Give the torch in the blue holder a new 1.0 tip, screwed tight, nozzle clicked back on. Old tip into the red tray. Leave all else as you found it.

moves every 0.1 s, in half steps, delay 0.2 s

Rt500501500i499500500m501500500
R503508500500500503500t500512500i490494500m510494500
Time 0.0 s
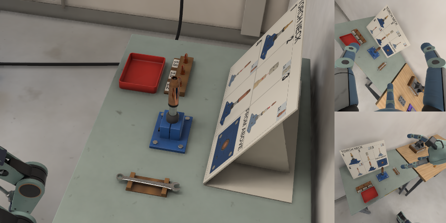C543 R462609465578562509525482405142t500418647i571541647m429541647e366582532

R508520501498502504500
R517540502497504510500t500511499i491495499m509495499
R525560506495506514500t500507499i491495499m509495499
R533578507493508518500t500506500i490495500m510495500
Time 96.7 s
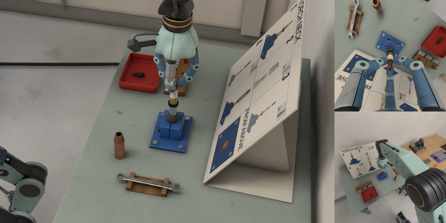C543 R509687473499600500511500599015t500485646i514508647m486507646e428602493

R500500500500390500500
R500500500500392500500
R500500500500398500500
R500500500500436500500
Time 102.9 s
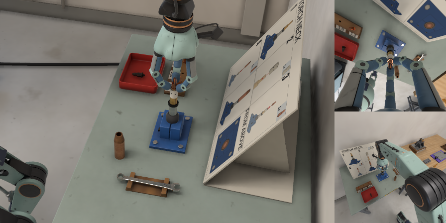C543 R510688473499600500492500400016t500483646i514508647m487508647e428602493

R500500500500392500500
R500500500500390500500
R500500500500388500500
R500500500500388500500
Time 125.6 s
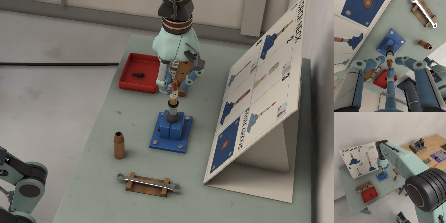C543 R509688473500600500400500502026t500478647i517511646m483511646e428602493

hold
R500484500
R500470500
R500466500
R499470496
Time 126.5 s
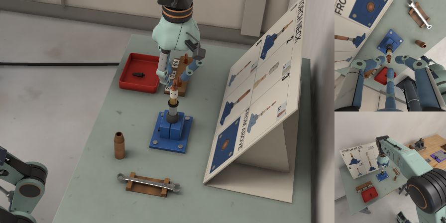C543 R509681471500600500400500501027t500478647i519511647m481511646e427601493

R471516404503486500500
R471532404503484500500
R474554411502482499500
R480570425502480499500
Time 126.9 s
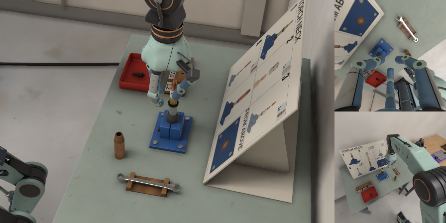C543 R504682453500600502400500492027t500478647i519511647m481511646e426601486

R483588442502482499500
R489598460500484497500
R493598478500484497500
R496588488502486499500
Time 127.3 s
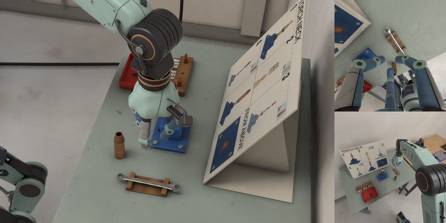C543 R499697437500600504402501479027t500478647i519511647m481511646e428607477

R498564494502492499500
R500542497499496498500
R500520500
hold
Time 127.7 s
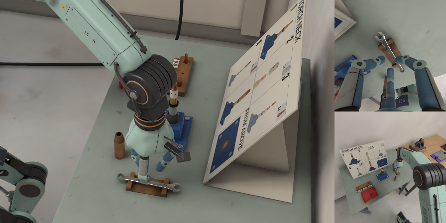C543 R498715434500600506405502469027t500478647i519511647m481511646e432613472

hold
R500500500
R500504500
R500508500
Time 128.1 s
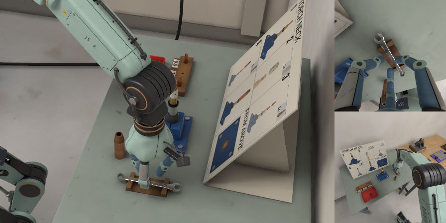C543 R498718433501600505405502469027t500478647i519511647m481511646e433614472

R500510500
R500510500
R500510500
R500508500
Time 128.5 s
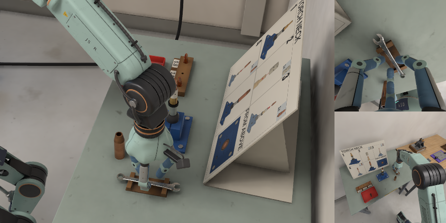C543 R498719433501600505405502469027t500478647i519511647m481511646e433615472

R500508500
R500506500
R500506500
R500506500
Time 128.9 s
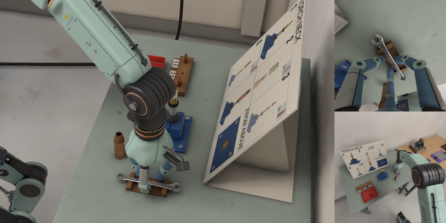C543 R498721433501600505405502469027t500478647i519511647m481511646e434616472

hold
R500504500
R500506500
R500506500
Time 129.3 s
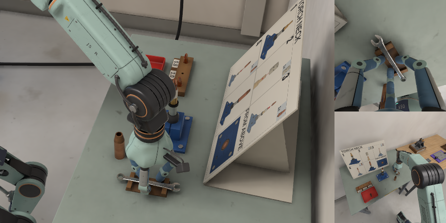C543 R498722433501600505405502469027t500478647i519511647m481511646e434616472

R500500500
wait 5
R500498500
hold
R500498500
hold
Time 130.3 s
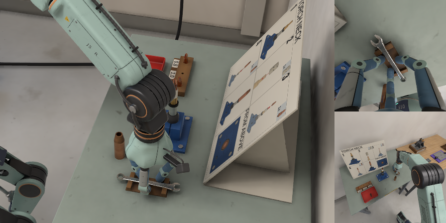C543 R498722433501600505405502469027t500478647i518511647m481511646e434616472

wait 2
Rt500505500i495497500m504497500
hold
Rt500505500
Rt500505500i495497500m504497500
Rt500505500i499499500m504498500
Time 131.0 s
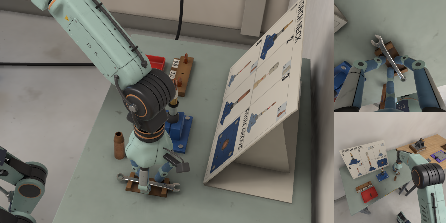C543 R498722433501600505405502469021t500481647i516509647m484510647e434616472

Rt500505500m504498500
Rt500506500m505498500
Rt500506500m505498500
Rt500506500m506497500
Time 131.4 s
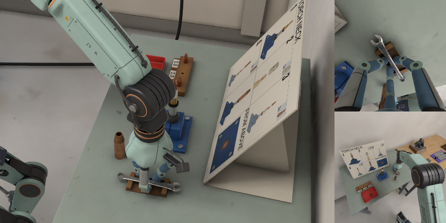C543 R498722433501600505405502469015t500486647i515509648m487507647e434616472

Rt500507499m506497499
Rt500502499m507497499
Rt500505497i493496496m505498497
Rt500507496i488493494m507497495
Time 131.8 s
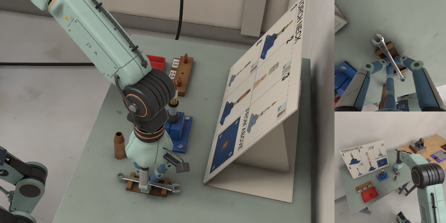C543 R498722433501600505405502469009t500491648i516509648m491504648e434616472

hold
Ri490494495
Ri491493496
Rm507498497
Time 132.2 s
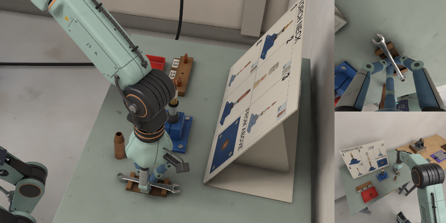C543 R498722433501600505405502469006t500493647i515510647m493503646e434616472

hold
hold
R500492500t500511494i482488490m513495492
R500482500t500518489i473483482m522490484
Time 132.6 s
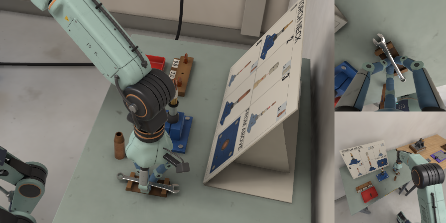C543 R498722433501600505405502469006t500493647i516510648m493503646e434616472

R500472500t500523485i468480476m527487479
R498464501500498500500t501522486m527485478
R498442504498494501500
R497420510496488501500t500522485i470481477
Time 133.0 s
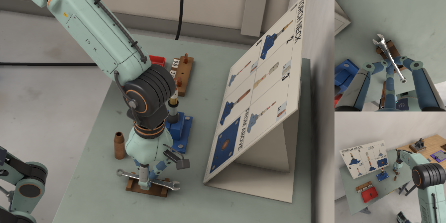C543 R498718433501600505405502469004t500494646i515509647m494503645e433614472

R494406525496484501500
R488408540496480501500
R482420559496480501500
R476440574494480502500
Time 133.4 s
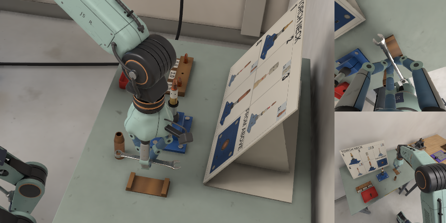C543 R497703436501600502408501461003t500494646i515509647m494502645e428607477

R471460590494480502500
R470480599496482501500
R476492597496486501500
R484498588497488500500
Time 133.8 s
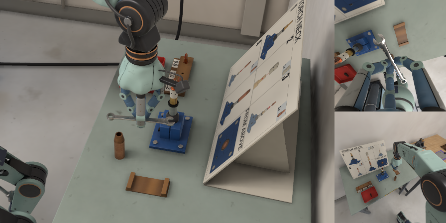C543 R492689451500600498415499447003t500494646i515509647m494502645e419596488

R498500562498490501500
R508500537
R508500517
R504500505
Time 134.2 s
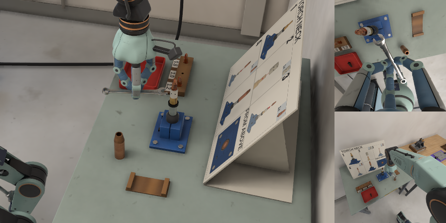C543 R489688469501600495420497440003t500494646i515509647m494502645e412590496

R500500500502500499500
R500500500
hold
hold
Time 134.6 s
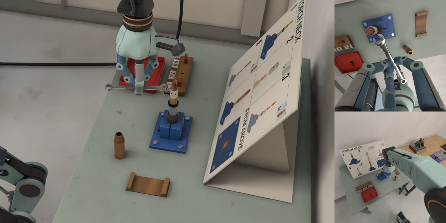C543 R490688471500600495421497439003t500494646i515509647m494502645e413591497

R502498503
R506498505497500500500
R508498504
R508498504497500500500
R505498504
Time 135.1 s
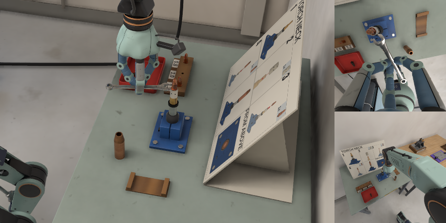C543 R490688472501600495421497439003t500494646i515509647m494502645e413591497

R505500504
R507500502
R507500502
R507502502
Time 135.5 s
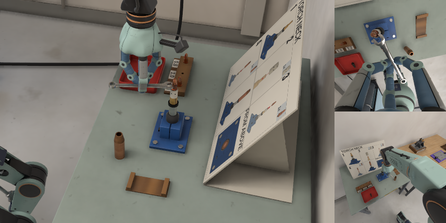C543 R492687473501600493421497439003t500494646i515509647m494502645e414591497

R508502501
R511502501
R510500503
R506500501
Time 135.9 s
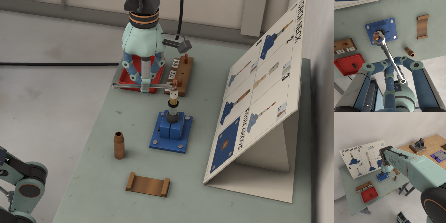C543 R493688473501600493421497439003t500494646i514509647m494502645e415592497

hold
hold
hold
R501500502500504500500
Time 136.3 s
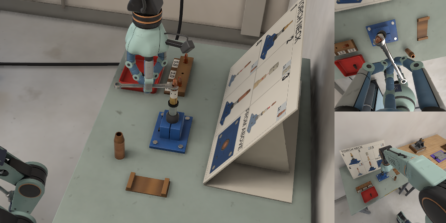C543 R495688473501600493421497439003t500494646i514510647m494503645e416592497

R501500504500510500500
R500500507500514500500
R502500509500518500500
R503500510500520500500
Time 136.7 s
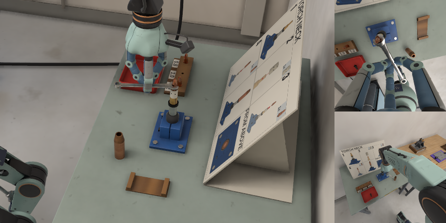C543 R495688474500600493419497442003t500494646i514510647m494503645e416592497

R503500513500520500500
R503500513500516500500
R503498513500512500500i469481477
hold
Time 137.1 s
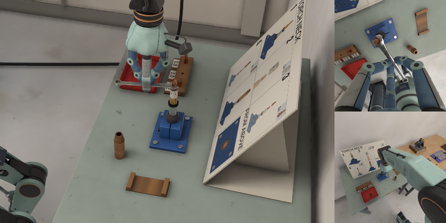C543 R495688475500600493411496454003t500495646i516509648m495504645e417593498

hold
hold
R502500509502496499500
R499500506502490499500
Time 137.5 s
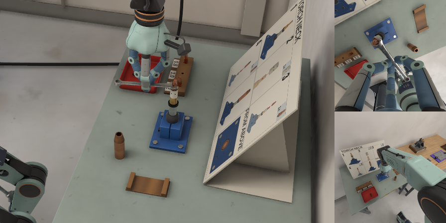C543 R495688475499600493409496459004t500496645i517509648m496505645e417593498

R500498503500482500500
R499498498501478502500
R499500496501482502500
R500500497500488500500i469481477
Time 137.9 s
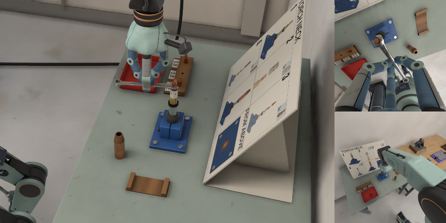C543 R495688475500600493413496451003t500496645i516510648m495504645e416593498

R500500497
Rt500515490i476484484m520488485
Rt500514491i477485485m518489486
hold
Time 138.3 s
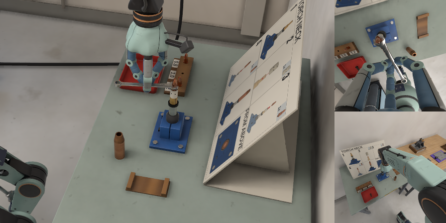C543 R495688474500600493417496445003t500495645i515510647m495504645e416592497

R500500500500498500500
R493500498
R486500495
R481500495
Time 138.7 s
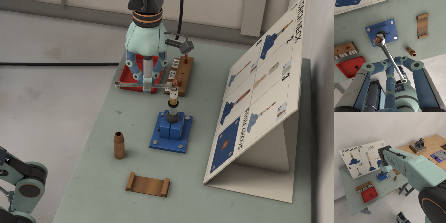C543 R495688474500600493417496444004t500495646i515510647m494503645e416592497

R480498490
R481498472503502500500
R485500451503506500500
R501500426501508502500
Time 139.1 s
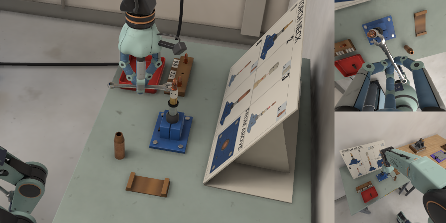C543 R491688472501600493417497444004t500494646i515510647m494503645e414591497

R518502408501510502500
R528514398503512500500
R529526400503512500500t500516490i475485484m520489485
R527546411503514500500t500519488i473483481m522487482
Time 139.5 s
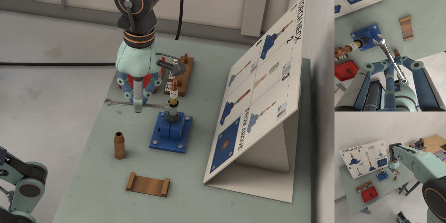C543 R492688455499600495414497450004t500494646i515510647m494503645e416593491

R522566427503514498500t500521487i470482479m525486480
R517586449503514498500t500522485i469481477m526486478
R510596467502514499500
R505590484502510499500t500521486
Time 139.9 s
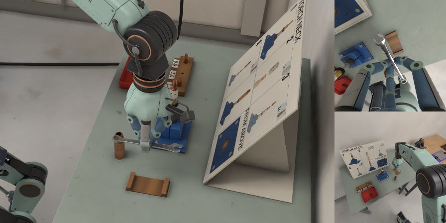C543 R497700437499600499409499459003t500495646i515510647m494503645e426604480

R502578493502506499500
R500552500
R498532501
R500518500499500498500
